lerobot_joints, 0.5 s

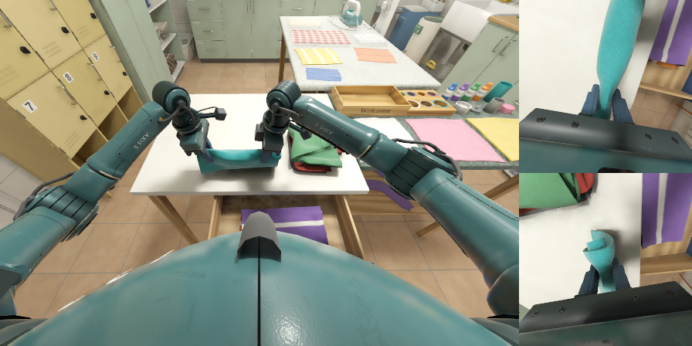R joints 62 16 -65 83 -119 90 -33, 515 -16 905, 10 18 -98, -99 -1 -11, 24. L joints 48 29 -42 93 -125 99 131, 515 154 906, 12 -18 -98, -99 -1 -12, 24. Torso joints 413. Base. Head 0 52. Camera 105 0 1334, 62 0 -78, 0 -100 0
{"right_j1.pos": 62.3, "right_j2.pos": 15.7, "right_j3.pos": -64.6, "right_j4.pos": 83.0, "right_j5.pos": -118.6, "right_j6.pos": 90.1, "right_j7.pos": -33.2, "right_grip.pos": 22, "left_j1.pos": 47.6, "left_j2.pos": 28.5, "left_j3.pos": -41.8, "left_j4.pos": 92.9, "left_j5.pos": -124.6, "left_j6.pos": 99.4, "left_j7.pos": 131.5, "left_grip.pos": 22, "t1.pos": 412.9, "forward.pos": 0.0, "left.pos": 0.0, "turn_left.pos": 0.0, "pan.pos": -0.1, "tilt.pos": 51.6}

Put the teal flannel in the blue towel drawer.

{"right_j1.pos": 60.8, "right_j2.pos": 20.1, "right_j3.pos": -63.9, "right_j4.pos": 91.2, "right_j5.pos": -117.1, "right_j6.pos": 92.5, "right_j7.pos": -29.9, "right_grip.pos": 21, "left_j1.pos": 46.3, "left_j2.pos": 28.4, "left_j3.pos": -42.0, "left_j4.pos": 98.6, "left_j5.pos": -123.9, "left_j6.pos": 102.4, "left_j7.pos": 136.5, "left_grip.pos": 21, "t1.pos": 412.9, "forward.pos": -0.1, "left.pos": 0.0, "turn_left.pos": 0.0, "pan.pos": -0.1, "tilt.pos": 51.6}
